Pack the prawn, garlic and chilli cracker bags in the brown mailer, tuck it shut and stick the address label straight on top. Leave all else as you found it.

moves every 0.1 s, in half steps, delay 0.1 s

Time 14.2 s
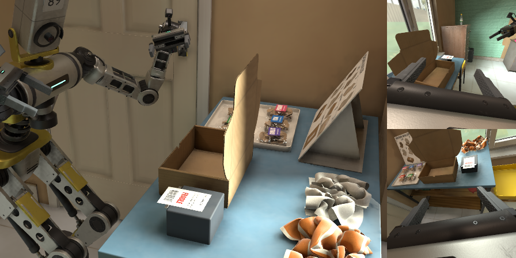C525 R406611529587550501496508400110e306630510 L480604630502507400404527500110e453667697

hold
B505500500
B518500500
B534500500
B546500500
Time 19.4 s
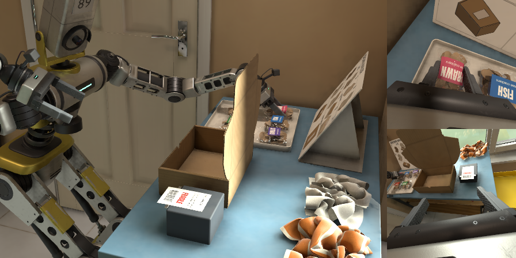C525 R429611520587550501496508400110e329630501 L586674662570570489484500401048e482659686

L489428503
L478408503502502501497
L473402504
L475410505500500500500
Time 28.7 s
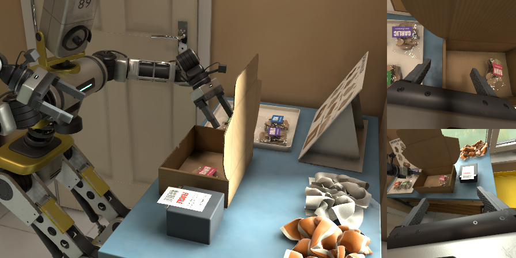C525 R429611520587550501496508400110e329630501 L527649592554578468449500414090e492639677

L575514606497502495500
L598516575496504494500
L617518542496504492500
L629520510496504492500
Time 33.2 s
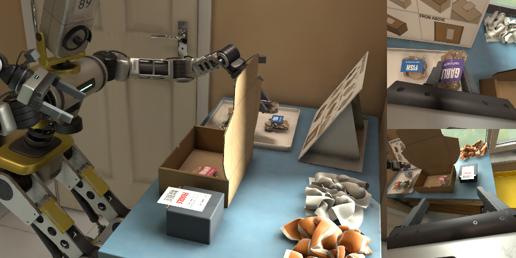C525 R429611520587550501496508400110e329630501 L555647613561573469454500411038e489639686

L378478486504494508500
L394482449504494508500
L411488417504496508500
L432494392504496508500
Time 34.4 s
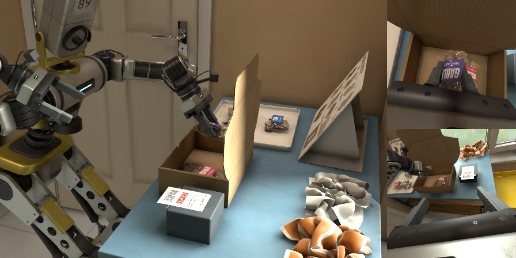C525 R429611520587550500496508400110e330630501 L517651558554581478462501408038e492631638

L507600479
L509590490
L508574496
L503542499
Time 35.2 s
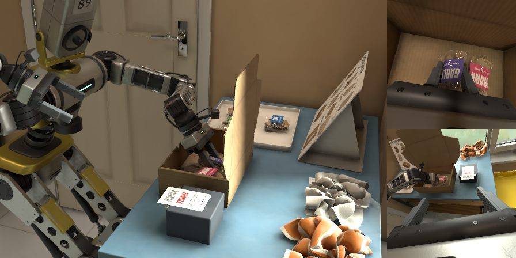C525 R429611520587550501496508400110e329630501 L518672555554581477462500408037e490641638

L500500500500500500500
hold
hold
hold
L500500500500500500529
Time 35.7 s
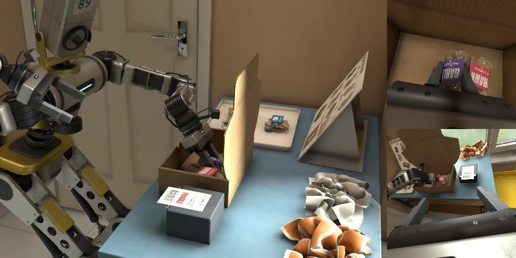C525 R429611520587550501496508400110e329630501 L518672555554581477462500408037e490641638

L500498500
hold
L500496500
L500488500
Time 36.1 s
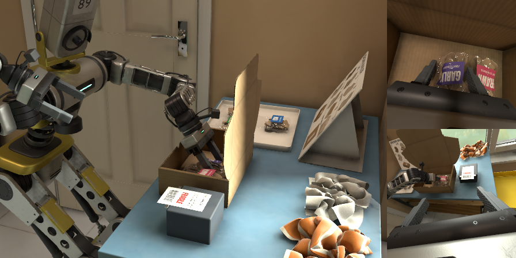C525 R429611520587550501496508400110e329630501 L518672555554581477462500408066e491641638

L493454502
L485416508
L481390519500498500500
L486390537500494500524
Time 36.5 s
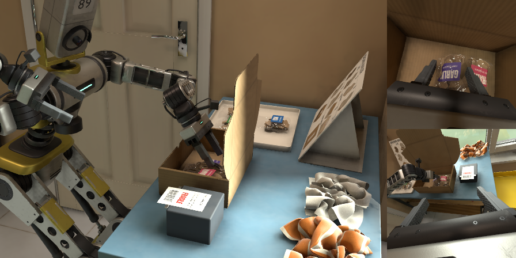C525 R429611520587550501496508400110e329630501 L516659556554581477462500408066e491633638

L505424575501486498500e516452549
L525468611501478498500e519458590
L536500629501474498500e516472608
L537512634501474498500e508492614
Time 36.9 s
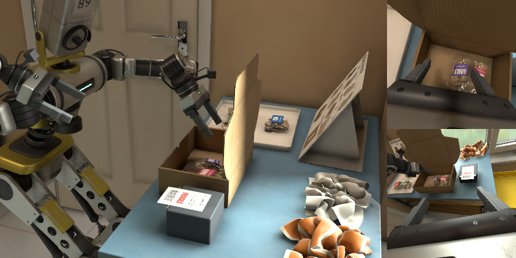C525 R429611520587549501496508400110e329630501 L518646574558580484473500404090e495625654

L539516634501474498500
L539516634501472498500
L538516632501472498500
L538516632501474498500
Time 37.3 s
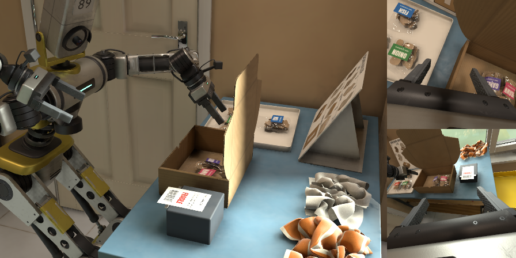C525 R429611520587550501496508400110e330630501 L526649602561579495492500400090e493627677

L538516632501474498500
L538516632501474498500
L538514632501474498500
L535514633501474498500
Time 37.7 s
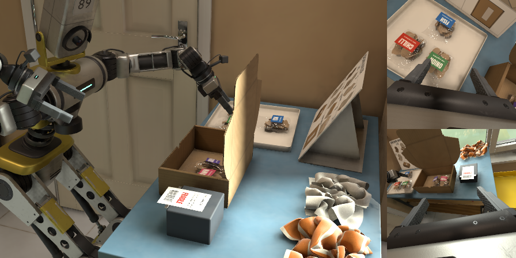C525 R429611520587550501496508400110e330630501 L534652631562578507511500401090e484630697

L536514631501474496500
L532512622501476496500
L521508578501486498500
hold
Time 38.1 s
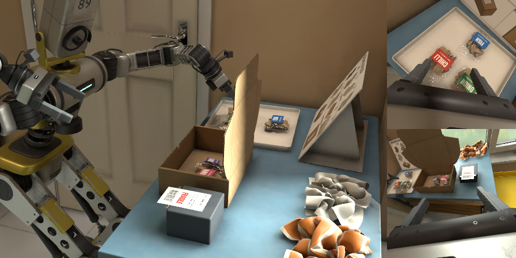C525 R429611520587550501496508400110e330630501 L540655657562577518528500404090e475630710

hold
hold
L500500500
hold
L508516502
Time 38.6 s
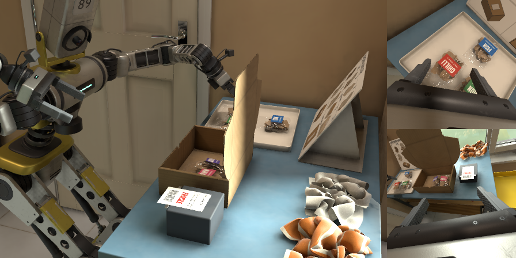C525 R429611520587550501496508400110e330630501 L541655658562577518528500404090e475630710

L523544507e497504503
L530564510
L527564509500498500500
L517558505
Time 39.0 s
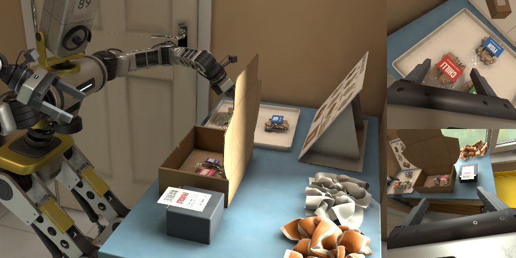C525 R429611520587550501496508400110e329630501 L545665660562577518529500404090e474633710

L510552503
L504542501500500500490
L500526500500500500490
L499512502500500500490
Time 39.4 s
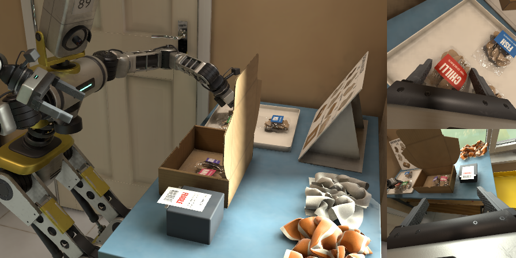C525 R429611520587550501496508400110e329630501 L547674660562576519529500404080e474635710

L499508502501500503490
L499506502501500503490
L499504502499500502490
L499504502500500500490
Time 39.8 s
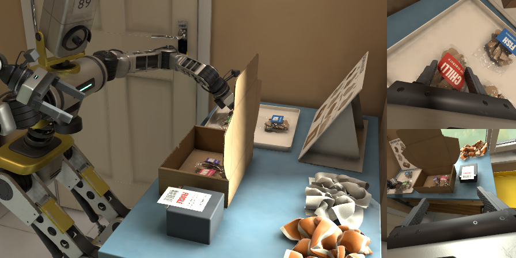C525 R429611520587550501496508400110e329630501 L547675660562576519529500404062e474635711

L500504500502500501490
L498504499501500503492
hold
L499502502
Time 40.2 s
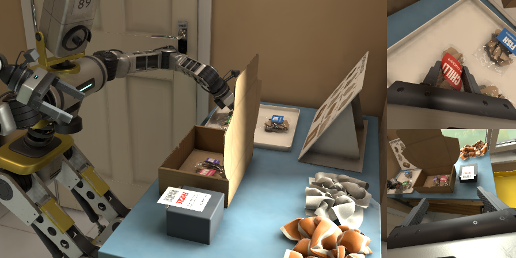C525 R429611520587550501496508400110e329630501 L547675660562577519529500404046e474635710

L499502502500500500500
hold
hold
L500500500500500500505
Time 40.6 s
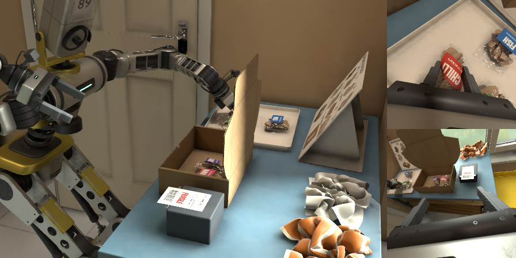C525 R429611520587550501496508400110e329630501 L547675660562576518529500404046e474635711

hold
hold
L500502500500500500497
hold
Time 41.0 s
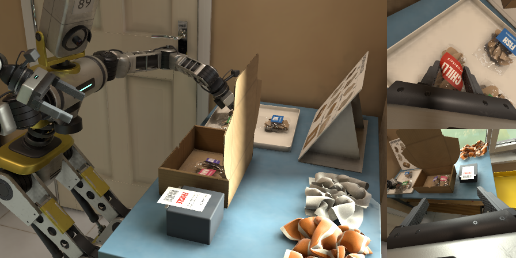C525 R429611520587550501496508400110e329630501 L547675660562576518529499404049e474635711

L500502500500500500497
hold
L497486501501500503497
L496464501
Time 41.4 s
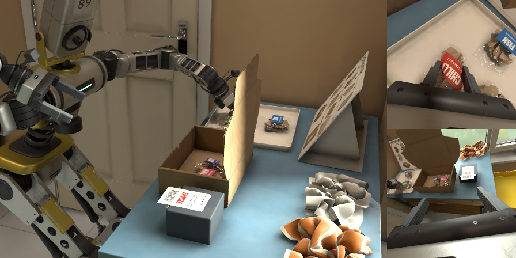C525 R429611520587550501496508400110e329630501 L547674661562576518529500404045e474635711

L490436497
L481418494500500500497
L477406493
L475406492
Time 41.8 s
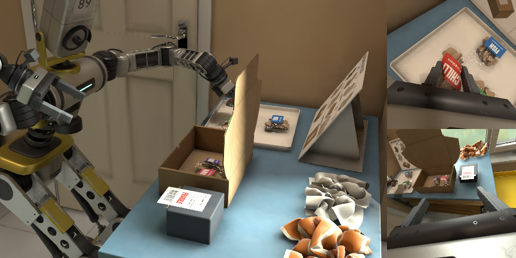C525 R429611520587550501496508400110e329630501 L543658660562577518529500404043e474631710

L483434495
L492472498
hold
hold
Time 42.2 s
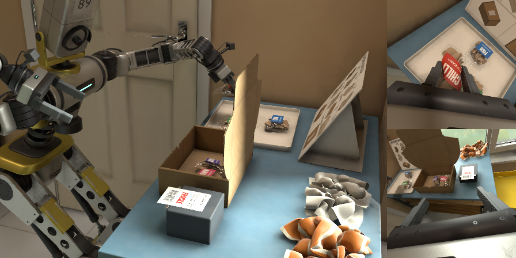C525 R429611520587550501496508400110e329630501 L541649659561577519529500404043e475629709

L489496448499510502500
L477492396501520503500
L469488373501526503497e551490432
L469488375499526504496
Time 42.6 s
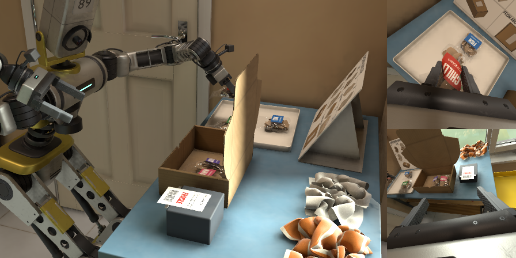C525 R429611520587550500496508400110e329630501 L537648641562578512517501401043e483628700

L468488376499526504508
L469490375499526502497
L469490375499526502500
L468490376499526504500
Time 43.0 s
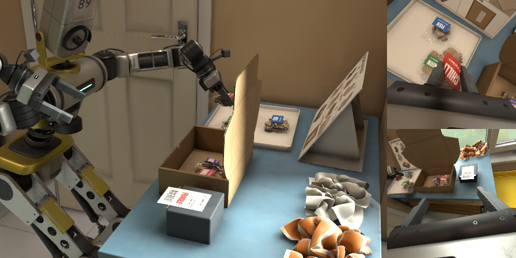C525 R429611520587550500496508400110e329630501 L531645615561579499498501400038e491626682

L468490376501528504500
L468490376499528502500
L468496376499526502500
L473510382499524502500
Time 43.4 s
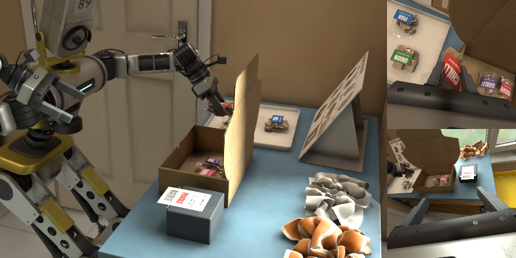C525 R429611520587550500496508400110e329630501 L524644588558580488479501402038e495624662

L481540403499518502500
L491570430499512502500
L503590459497506501500
L509596478
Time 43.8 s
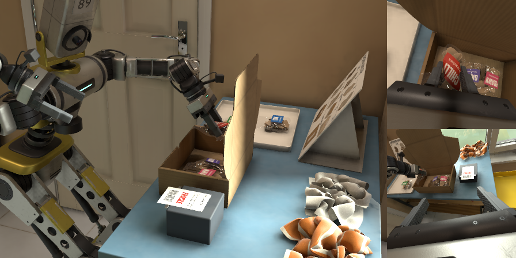C525 R429611520587550501496508400110e329630501 L522656572555581482469500405038e494630651

L509590490
L506572496
L504540499
hold
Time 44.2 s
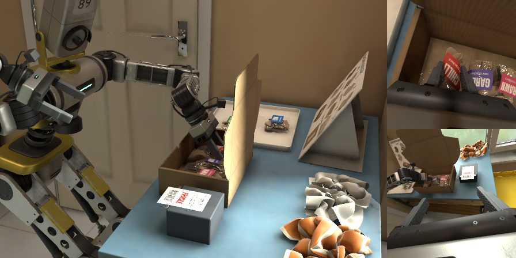C525 R429611520587550501496508400110e329630501 L524671570555581482469500405038e494638652

hold
hold
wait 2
R541526477500498500466 L500500500500502500528
R582552455499498502500 L500498500
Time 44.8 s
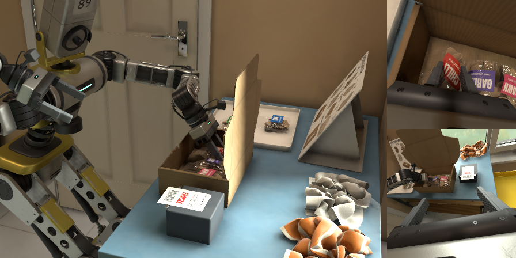C525 R432612518587549501496508400108e330629501 L524671570555581481468500405044e494638652

R599564446499496504500 L500496500
R599560448 L498486499
R600560450497496501500 L491452501500504500500e503472503
R603558453497494503500 L486414504501510498500e504454506
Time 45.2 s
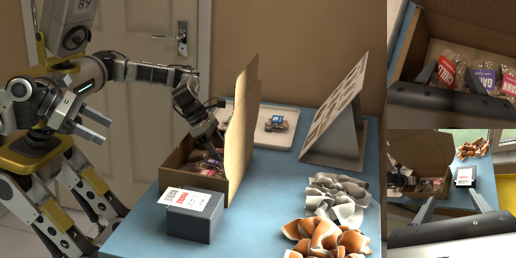C525 R454625507586552503499507400076e341624492 L523667570555581480467500406066e494635652

R607554454496492505500 L486386512499520497500e506442521
R610550458496490507500 L489378520498532499510
R615544463495486509500 L513384538498544499500
R617534470495484509500 L536396558497550497500
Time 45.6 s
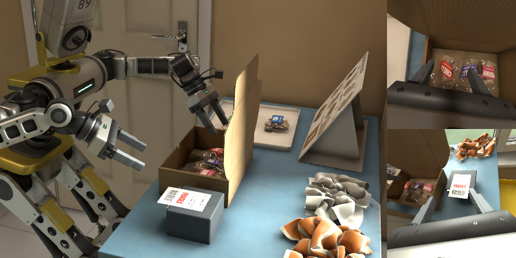C525 R477636498582556509507505400076e363627483 L522642575551580468447499415076e495624660

R619518482494480513500e638510481 L554412574497554497500
R618498494493474517500e649498495 L559418580497556497500
R602462516489468520500 L562420581495556496500
R581430536489466522500 L555428577495552496500
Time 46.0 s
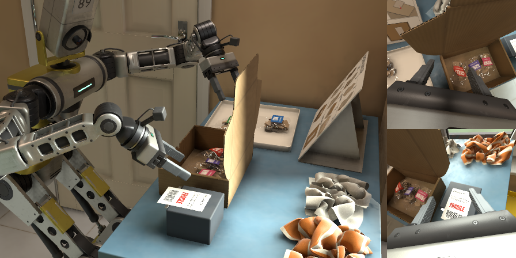C525 R500636497572566520525502403076e394627482 L534624592535578448418499443076e493621676

R552402553489466522500 L535454549497532497500
R527400555489470520500
R507436536494482511500 L500500500501502498500
R502476513499494504500
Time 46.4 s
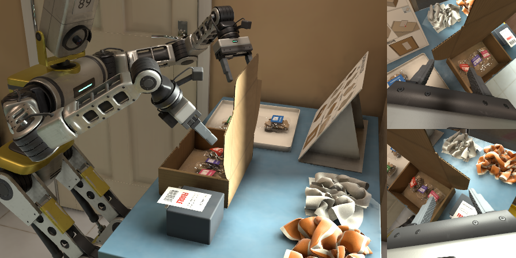C525 R508618507558576529545500411076e415615491 L538618598528576442411499455076e492619679

L501500498
L501500498
hold
hold
